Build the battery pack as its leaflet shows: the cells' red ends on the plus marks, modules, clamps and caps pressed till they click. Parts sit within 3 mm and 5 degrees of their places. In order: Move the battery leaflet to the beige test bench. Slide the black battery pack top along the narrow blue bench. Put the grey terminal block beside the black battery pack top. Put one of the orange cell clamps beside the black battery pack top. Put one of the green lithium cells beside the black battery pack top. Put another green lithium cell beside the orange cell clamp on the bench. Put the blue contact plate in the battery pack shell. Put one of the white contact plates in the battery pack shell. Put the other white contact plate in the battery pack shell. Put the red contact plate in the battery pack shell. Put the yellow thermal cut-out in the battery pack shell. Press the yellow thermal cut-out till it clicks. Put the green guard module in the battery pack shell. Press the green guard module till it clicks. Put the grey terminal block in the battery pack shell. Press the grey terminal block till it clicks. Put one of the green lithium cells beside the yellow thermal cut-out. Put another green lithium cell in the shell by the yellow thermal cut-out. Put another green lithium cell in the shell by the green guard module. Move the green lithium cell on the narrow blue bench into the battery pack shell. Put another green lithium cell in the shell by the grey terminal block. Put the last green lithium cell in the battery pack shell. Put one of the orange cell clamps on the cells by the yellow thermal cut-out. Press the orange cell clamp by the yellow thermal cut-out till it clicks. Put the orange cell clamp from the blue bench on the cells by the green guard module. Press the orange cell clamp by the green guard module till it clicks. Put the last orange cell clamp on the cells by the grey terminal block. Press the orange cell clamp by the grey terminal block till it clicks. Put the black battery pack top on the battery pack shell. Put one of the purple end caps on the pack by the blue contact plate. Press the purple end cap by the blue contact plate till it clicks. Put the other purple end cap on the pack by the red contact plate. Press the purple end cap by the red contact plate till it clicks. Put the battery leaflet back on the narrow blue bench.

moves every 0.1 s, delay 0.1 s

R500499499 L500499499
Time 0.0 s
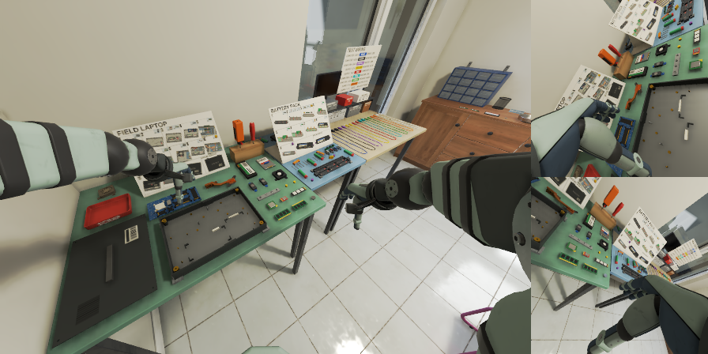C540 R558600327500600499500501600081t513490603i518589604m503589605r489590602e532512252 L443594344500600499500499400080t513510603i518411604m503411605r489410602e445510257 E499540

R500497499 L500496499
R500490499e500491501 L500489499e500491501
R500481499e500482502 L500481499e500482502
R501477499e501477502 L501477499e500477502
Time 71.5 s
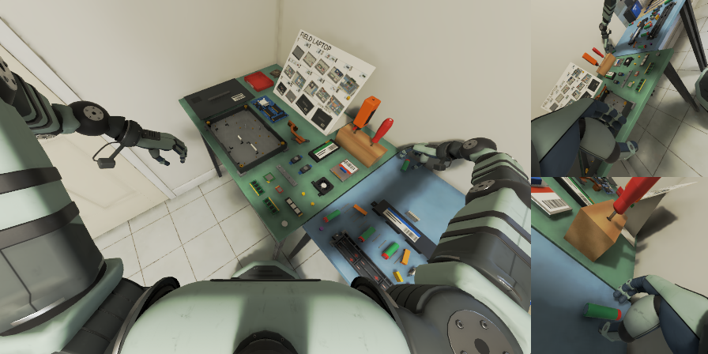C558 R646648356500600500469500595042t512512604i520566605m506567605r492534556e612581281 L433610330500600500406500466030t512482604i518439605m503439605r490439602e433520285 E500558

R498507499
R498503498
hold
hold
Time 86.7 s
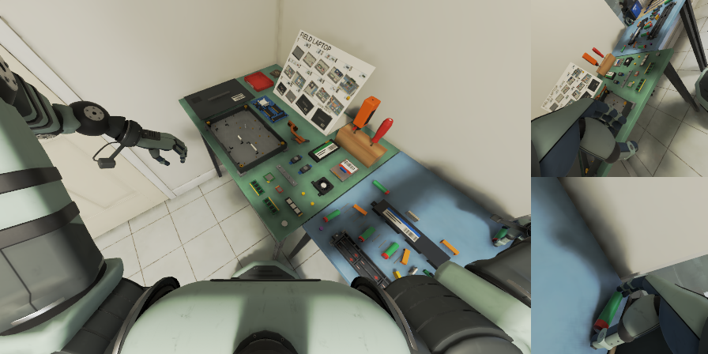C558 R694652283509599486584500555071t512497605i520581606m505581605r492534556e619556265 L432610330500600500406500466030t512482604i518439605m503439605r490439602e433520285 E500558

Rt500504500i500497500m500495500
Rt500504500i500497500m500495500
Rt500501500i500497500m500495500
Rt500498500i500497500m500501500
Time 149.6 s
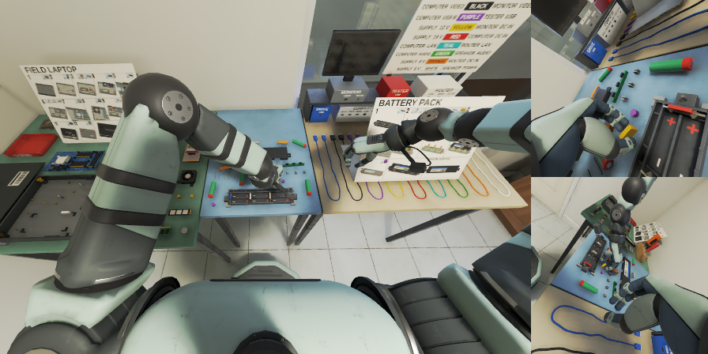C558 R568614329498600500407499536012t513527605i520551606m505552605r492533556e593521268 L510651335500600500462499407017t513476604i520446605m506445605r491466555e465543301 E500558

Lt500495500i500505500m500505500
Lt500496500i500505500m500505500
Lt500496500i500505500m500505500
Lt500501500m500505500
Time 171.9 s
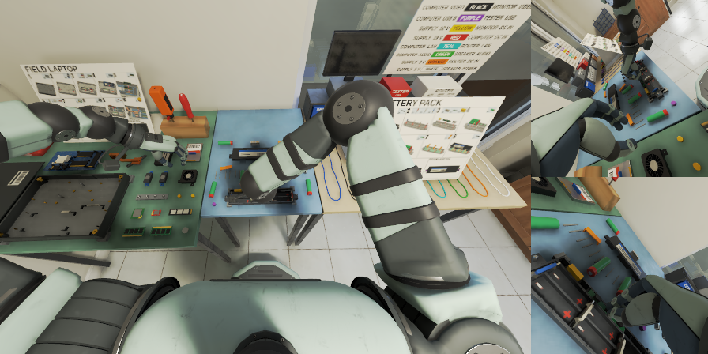C558 R495647326499600500497500600000t512535605i520540605m505542605r492535551e534545301 L433614332501600500407501464022t513478604i520443605m505443605r491466555e393533264 E500558

R514464500500494500500t500486500i501515500m500513500 L540515536500475501500t500499500i499501500m500501500
R534468501499485500500i500513499m500510500e560476495 L545517540500472500500t500495499i499503499m500503499r500500499
R552475502499477500500e591485494 L546519541501472500500t500499500i500501500m500501500r500500501
R561481502499473501500e602490482 L546519541501472500500i500499500
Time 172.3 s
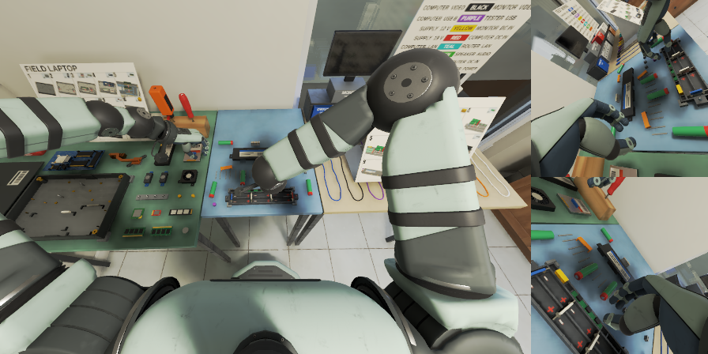C558 R502633326500600500487500599019t512523605i520554605m505555605r492534555e549534298 L449621346500600499423499436017t513476604i520446605m505445605r491466555e402534278 E500558

R561482502500473501500i500501500e601498468 L546518541501472500500r500500501
R560481501500472501500 L544518541501472500500i500499500
R561481501500470500500 L544519542501472500500
R563482502500470500500 L545519542501471500500
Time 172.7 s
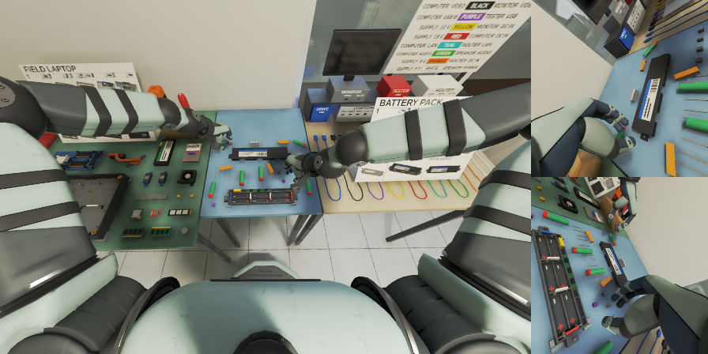C558 R526626327499600499451500587024t512521604i520558605m505557605r492534555e590533285 L466629363500600499454499411017t513475604i520445605m505445605r491466556e421538295 E500558

R563483503500471500500 L544519542501472500500
R562482503500471500500e536523463 L539518537501475500500
R559482503500472500500e523517475 L532517530501479501500
R549485502500477500500 L519516517501487501500
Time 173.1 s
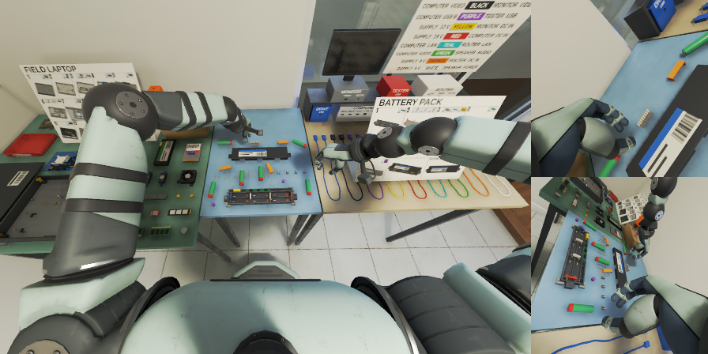C558 R552618329499600499419500559024t512521605i520558605m505557605r492534555e613543265 L484637381500600499492499400017t513475604i520445605m505445605r491466556e447551307 E500558

R536489501500483499500 L506515506501494500500
R519493500500490498500 L497509501
L497503499
hold
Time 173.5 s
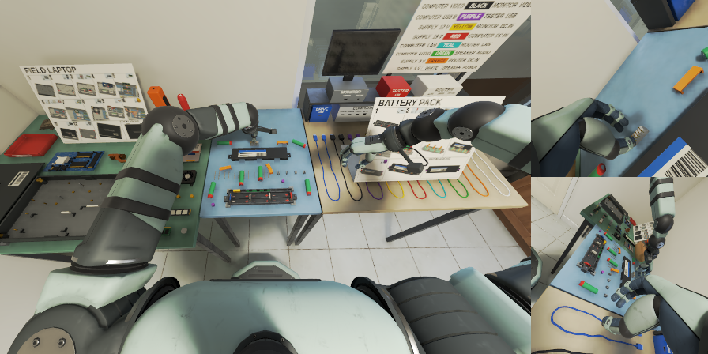C558 R568614329499600499407499536024t512521605i520558605m505557605r492534555e616544261 L489644385500600499504499400017t513475604i520445605m505445605r491466556e457561308 E500558

hold
hold
hold
R498499499 L497499499
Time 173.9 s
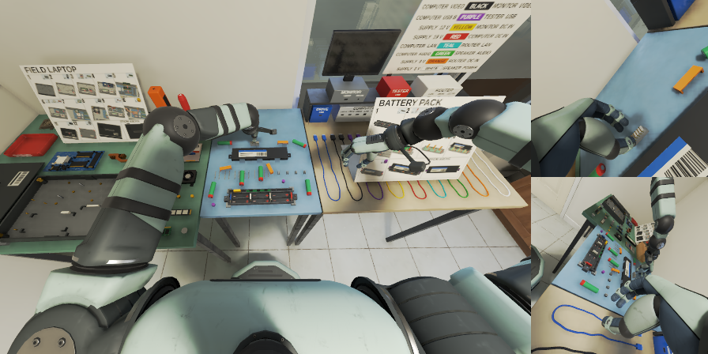C558 R568614329499600499406500535024t512521605i520558605m505557605r492534555e616544261 L489644385500600500504500400017t513475604i520445605m505445605r491466556e458561308 E500558

R497499499 L496499499
hold
hold
hold
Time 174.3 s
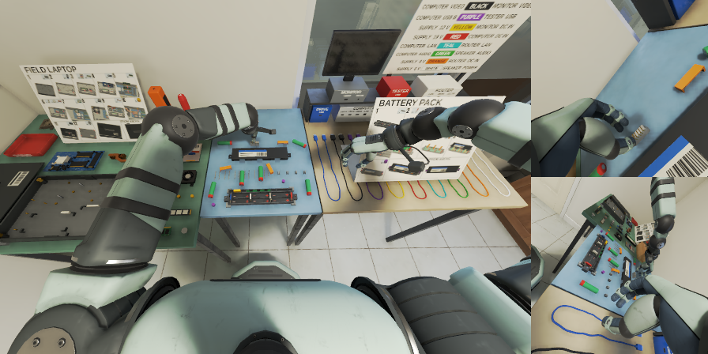C558 R568614329500600499407500536024t512521605i520558605m505557605r492534555e616544261 L489644385500600500504500400017t513475604i520445605m505445605r491466556e458561308 E500558

L499503499501501499500
L499508498
L499511498501501499500
L499510499
L499509499
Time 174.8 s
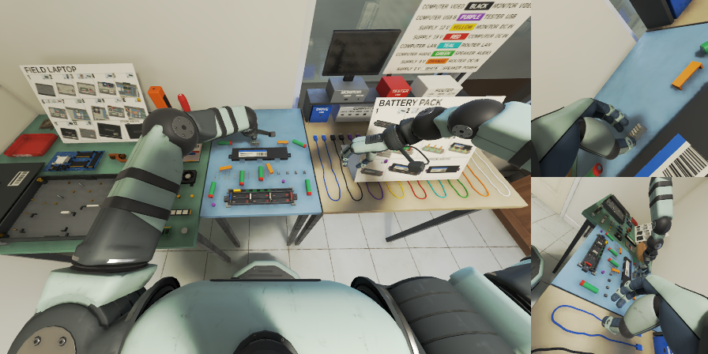C558 R568614329500600499407500536024t512521605i520558605m505557605r492534555e616544261 L489647385501600501503501400017t513475604i520445605m505445605r491466556e457562309 E500558

L499507499
L499505498
hold
hold
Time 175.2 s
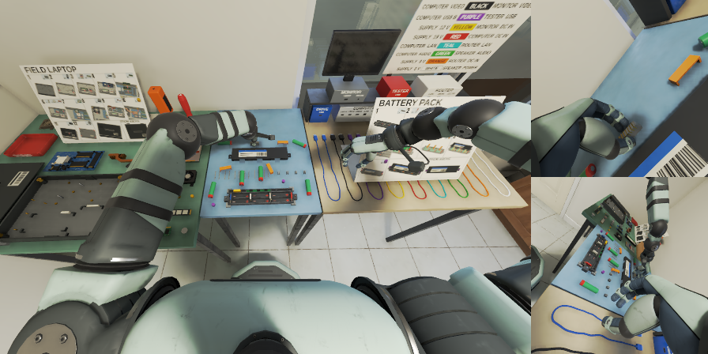C558 R568614329500600499407500536024t512521605i520558605m505557605r492534555e616544261 L489650385501600501502501400017t513475604i520445605m505445605r491466556e457565309 E500558

hold
Lt500497500i500503500m500503500
Lt500496500i500505500m500505500
Lt500496500i500505500m500505500
Lt500496500i500505500m500505500
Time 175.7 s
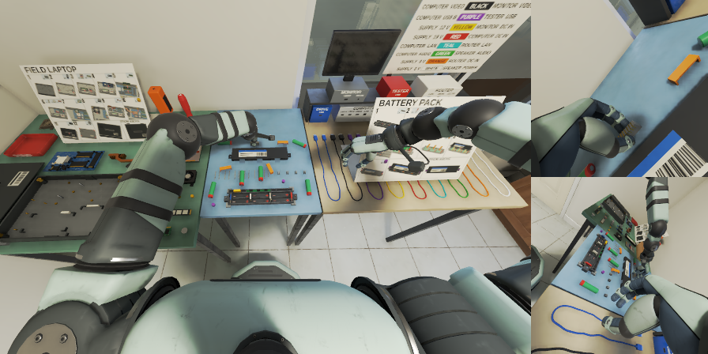C558 R568614329500600499407500536024t512521605i520558605m505557605r492534555e616544261 L489650385501600501502501400011t513473604i520449605m505449605r491466556e457565309 E500558

L499499499t500496500i500505500m500505500
Li500505500m500505500
Lt500499500i500502500m500501500
Lt500494498i499502498m500502498r500500499
